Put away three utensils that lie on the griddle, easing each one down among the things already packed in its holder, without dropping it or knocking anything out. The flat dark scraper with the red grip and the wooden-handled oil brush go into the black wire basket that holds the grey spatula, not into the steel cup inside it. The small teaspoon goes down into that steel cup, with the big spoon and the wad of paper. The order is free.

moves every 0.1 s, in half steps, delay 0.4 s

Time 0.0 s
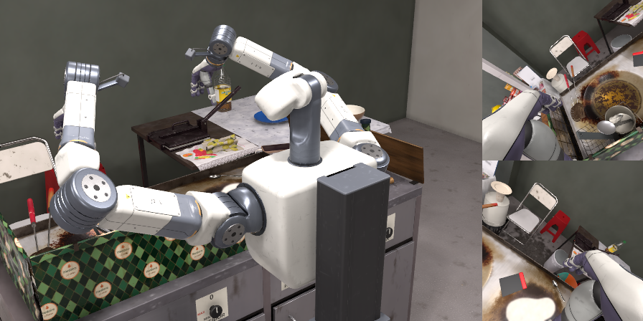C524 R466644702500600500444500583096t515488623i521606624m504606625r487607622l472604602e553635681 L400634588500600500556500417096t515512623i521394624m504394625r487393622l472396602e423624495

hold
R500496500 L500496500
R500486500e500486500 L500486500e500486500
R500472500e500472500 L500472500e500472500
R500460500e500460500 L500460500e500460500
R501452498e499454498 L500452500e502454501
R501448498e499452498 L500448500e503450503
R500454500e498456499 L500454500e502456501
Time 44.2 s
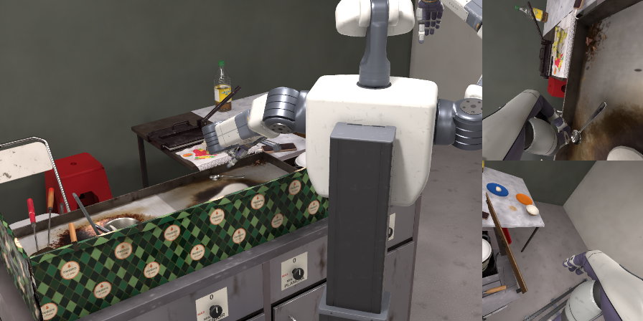C524 R642607725500600500532500595096t515488623i521606624m504606625r487607622l472604602e678598643 L482732767443582493513500401000t513460624i517450625m507455563r490457556l478458551e479667674

L496502501501500496500t502495499i501503499m500500502l501500501
L489502503501500488500m499500500r500500499
L479504503502500478500m500500499r500500499
L470506503504500470500m500500499l500500499
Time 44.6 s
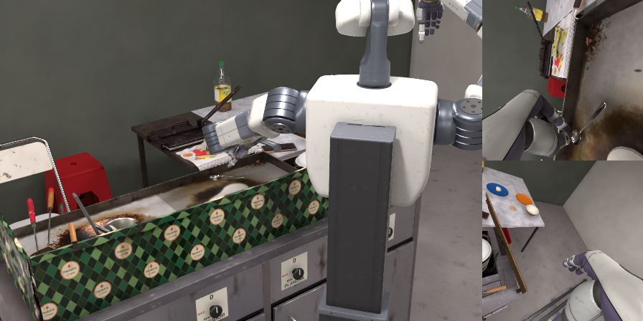C524 R642607725500600500532500595096t515488623i521606624m504606625r487607622l472604602e678598643 L482732767443582493513500401000t514460624i517449626m507456568r490459561l478460555e479667674

L467506502505500466500m500500499
L464506503505500464500
L466506503505500464500
L466510503505500466500
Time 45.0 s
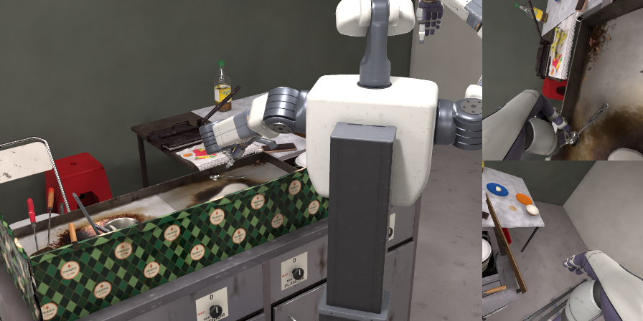C524 R642607725500600500532500595096t515488623i521606624m504606625r487607622l472604602e678598643 L480733767452587494512500401000t514459624i518449626m506456569r490459561l479460556e477666673

L468510502504500468500
L475514502503500474500i500503499
L479514501502500478500
L486518498503500482500t501497498
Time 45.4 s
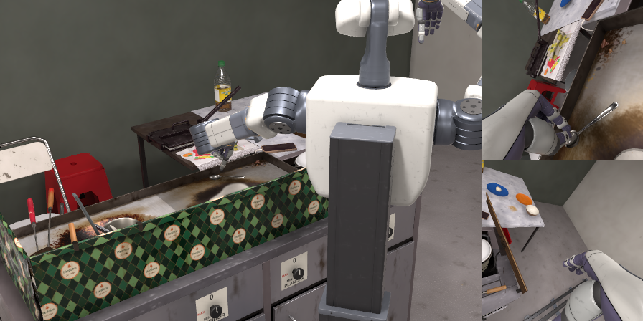C524 R642607725500600500532500595096t515488623i521606624m504606625r487607622l472604602e678598643 L473735768476597497512500401000t514459624i518449626m506456568r490459561l478460555e470664669

L490516499504500486500
L492514498503500490500
L496508499502500494500
hold
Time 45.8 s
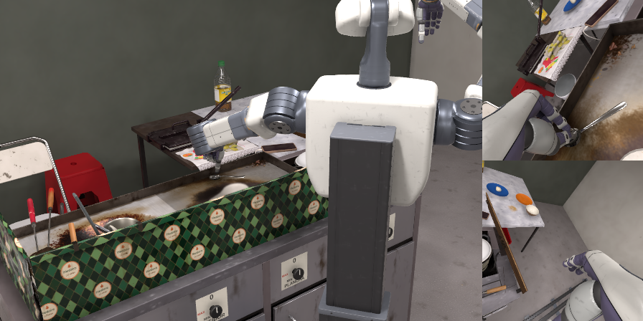C524 R642607725500600500532500595096t515488623i521606624m504606625r487607622l472604602e678598643 L469738769494600499512499401000t514459624i518448626m506456568r490459561l478460555e469664667

L500500500501500498500
L500500500
hold
hold
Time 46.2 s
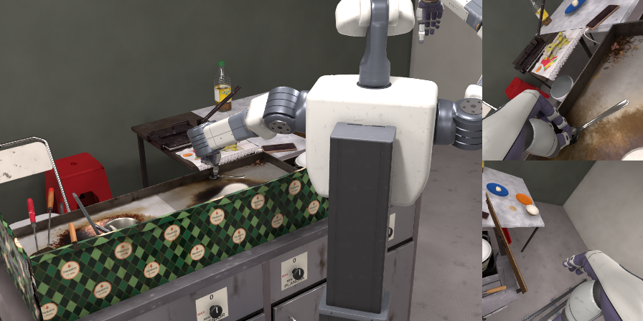C524 R642607725500600500532500595096t515488623i521606624m504606625r487607622l472604602e678598643 L468740768500600500512500401000t514460623i518449626m506456568r490459561l478460555e469665666

L500504500
L500508500
L501512498
L498512499
L498512499
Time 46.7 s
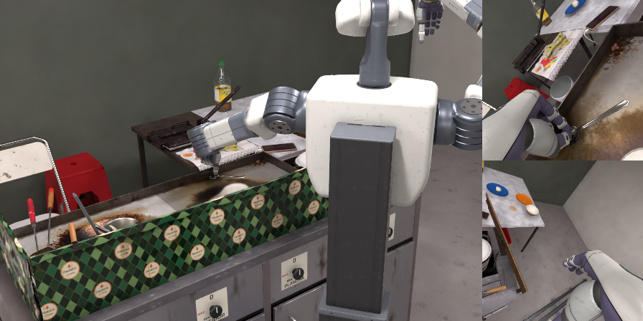C524 R642607725500600500532500595096t515488623i521606624m504606625r487607622l472604602e678598643 L468740768501600500512500401000t514460623i518449626m506456568r490459561l478460555e469665666

L500510500
L500510500t501496499i501505498
L500500500t502493498i501507497
Li501508497
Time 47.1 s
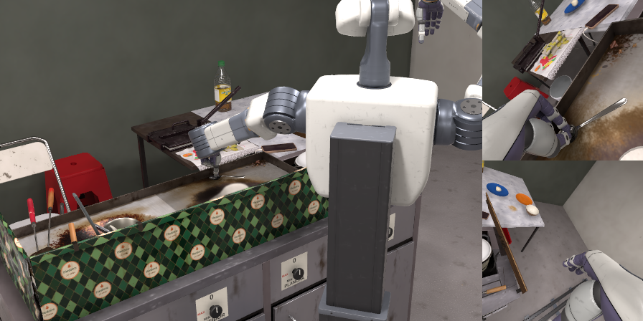C524 R642607725500600500532500595096t515488623i521606624m504606625r487607622l472604602e678598643 L468743768501600500512500401000t514460623i518449626m506456568r490459561l478460555e470666667

Lt502492498i500507497
Lt502491498i500508497m500500499r500499499
Lt502490497i500510496m500500498r500499498l500499499
Lt502491498i501509497
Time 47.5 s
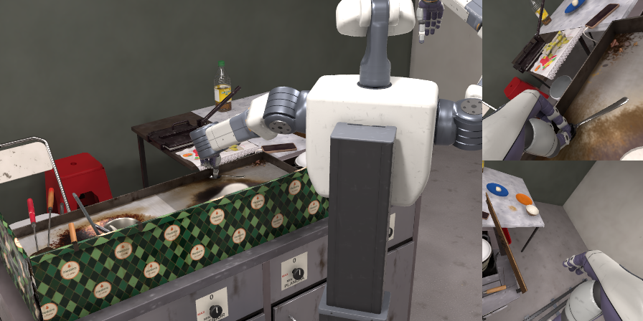C524 R642607725500600500532500595096t515488623i521606624m504606625r487607622l472604602e678598643 L468743768501600501512500401000t514459623i518449625m506456568r490459561l478460555e470666667

L501500498t502489497i501511496m500500497r500499498l500499498
L503500495500498500500t503488497i502512496r500499498l500499498
L506500491500494500500t503487496i502513495m500499498r500499498
L507500487500492500500t503491497i502510496m500499498r500499498l500499498
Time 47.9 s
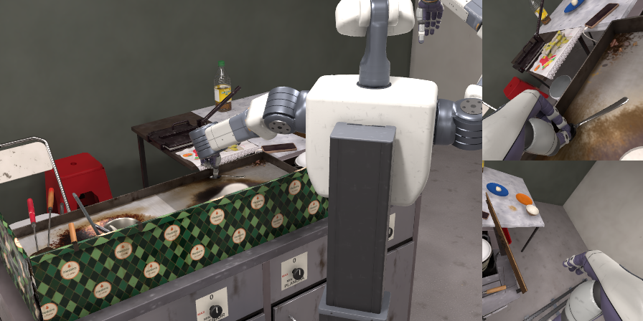C524 R642607725500600500532500595096t515488623i521606624m504606625r487607622l472604602e678598643 L468743768501600500512500401000t513458624i517449625m506456568r490458560l478460555e470666667

L508500486500490500500t503495498i501506498m500499500r500500499l501500500
L510500486500490500500t503494498i500507498m500500501r500501501l501501501
L509500488498492499500
L507500489498494499500
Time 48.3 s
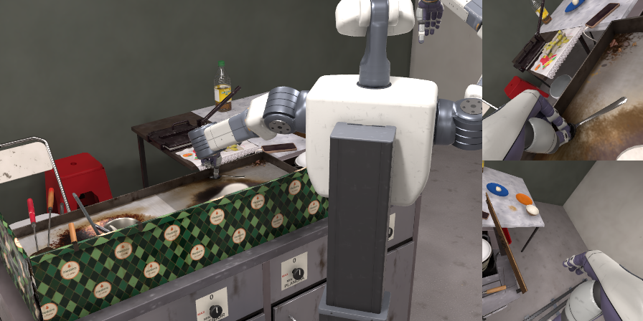C524 R642607725500600500532500595096t515488623i521606624m504606625r487607622l472604602e678598643 L468743767501600500514500401000t513458624i517449626m506456565r490457558l478458552e469666666

L506496493500494500500t503495499i501505499m500501501
L503490495t502496499i500502499m500501504r500501503l500501502
L501480498500494500500t503492498i501506498m500501505r500501504l500501503
L500472500500492500500t503487496i502512496m500500501r500500501l500500501
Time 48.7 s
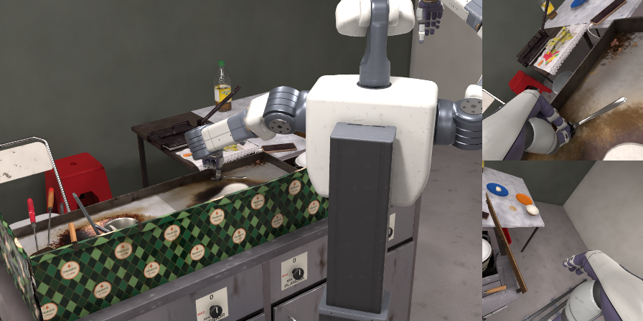C524 R642607725500600500532500595096t515488623i521606624m504606625r487607622l472604602e678598643 L470743764500600500521500402000t513459624i517449625m506455565r490458558l479459553e467666663

L500468500500490500500t503486495i502514495m500500497r499499498l500499498
L500466500500492500500t503486495i502515494m500500497l501499498
L499468502500492500500t503490497i502510497m500500497r500499497l501499498
L499472502500494500500t503497499i501502499m500499498
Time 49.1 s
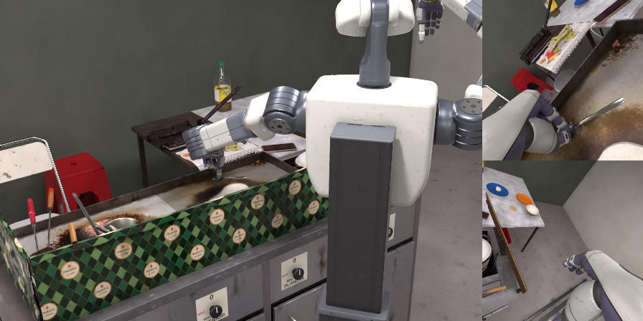C524 R642607725500600500532500595096t515488623i521606624m504606625r487607622l472604602e678598643 L471741763500600500525500403000t513459624i517448626m506456568r490459560l478460555e465665662

L502482501500496500500t503498499m500500501r500500501l500500501
Lt502500499i500498500m500500504r500501504l500501503
Lm500501506r500502505l500502505
L500500500t501497499i500498500m500500506r500501505
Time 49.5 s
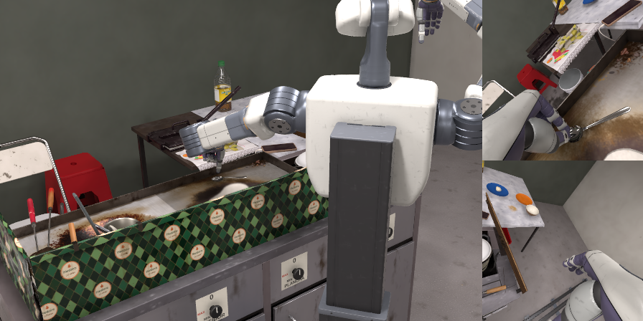C524 R642607725500600500532500595096t515488623i521606624m504606625r487607622l472604602e678598643 L471734763500600500531500405000t512458624i517449625m506456566r490458558l479459553e463662661

Lt501495499i500499500l501501503
Lt502495499i501500500
Lt502496499i500499500
Li500498500
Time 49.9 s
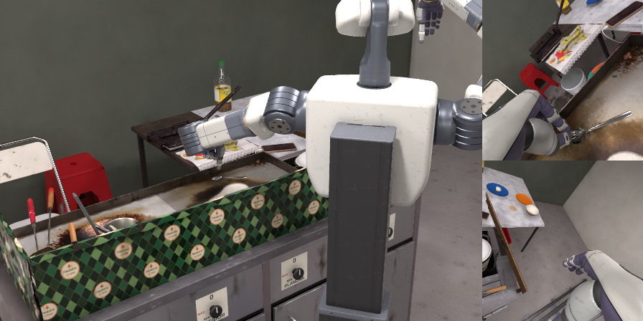C524 R642607725500600500532500595096t515488623i521606624m504606625r487607622l472604602e678598643 L471732763500600500532500405000t513461624i517450625m506456569r490459561l478460555e462662661

Lt501505501i499492502m500501506
Lt501520503i500471504m499494527
Lt499538502i502452501m499471547r500501501
Lt501542499i506454498m500448544l500500501
Lt501534496i505472497m501448526r500500502
Lt502520495i502488497r500500501l500500501
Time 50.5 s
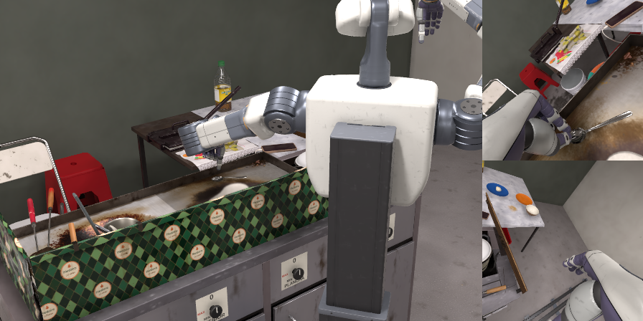C524 R642607725500600500532500595096t515488623i521606624m504606625r487607622l472604602e678598643 L471732763500600500532500405000t513461625i518450625m506457574r490459564l479461558e462662661

Lt501509497i502490497m501483500
Lm500491500
Lt500501500
hold
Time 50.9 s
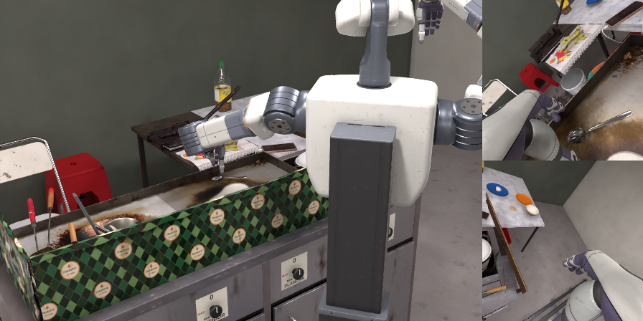C524 R642607725500600500532500595096t515488623i521606624m504606625r487607622l472604602e678598643 L471732763500600500532500405081t514504625i522403627m506412625r490460565l479461559e462662661

hold
Lt500495501i500503501m500502499
L498500501498504499500t500488502i500512502m500512500
L498500501498506499500t500484501i500512501
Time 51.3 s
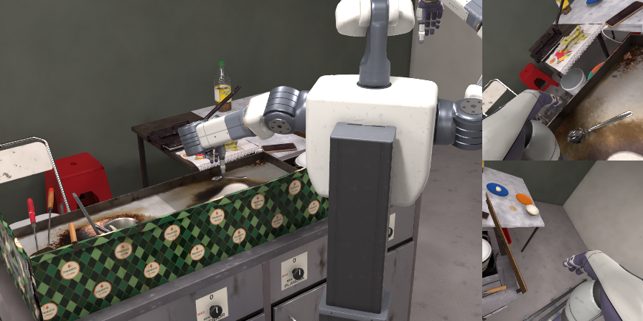C524 R642607725500600500532500595096t515488623i521606624m504606625r487607622l472604602e678598643 L471732763500600500532500405096t515513623i524393624m506394626r490460566l479461559e462662661

L498502501500508500500t500486501i500512500m500512500
L498504501500508500500t500489500i500510500m500511500
L498504501500506500500t500487500i500511500m500511500
L498504501500506500500t500488500i500512500m500512500
L498506499500506500500t500495500i500510500m500511500
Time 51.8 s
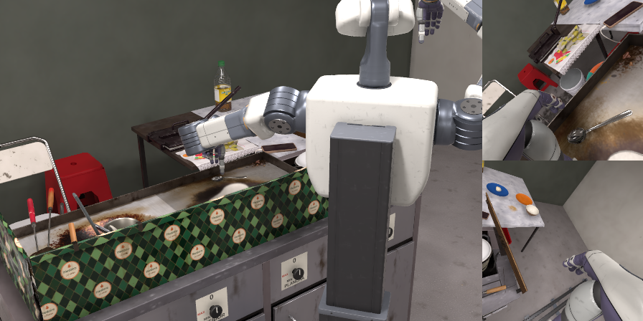C524 R642607725500600500532500595096t515488623i521606624m504606625r487607622l472604602e678598643 L471732764501600500530499405084t515502625i524404626m506403626r490460566l479461559e462661662

L500510500500506500500t500497500i500505500m501505500
L500512500500504500500t500498500i500503500m501504500
L500516500t500497499m500502499
L498518501t500498500m500501500
